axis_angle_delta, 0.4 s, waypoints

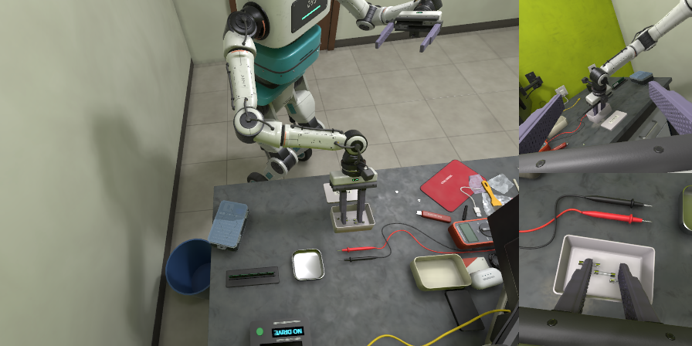R 601 -375 21, 37 -36 -86, -70 -71 0, 39. L 432 94 318, 7 -99 -7, -97 -5 -22, 128. Camera 689 -803 861, -43 37 -82, 74 66 -9

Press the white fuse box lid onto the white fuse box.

right position: -0.1 0.2 4.3; rotation: 0.81 -0.35 0.47 0.1
left position: 0.0 0.0 0.0
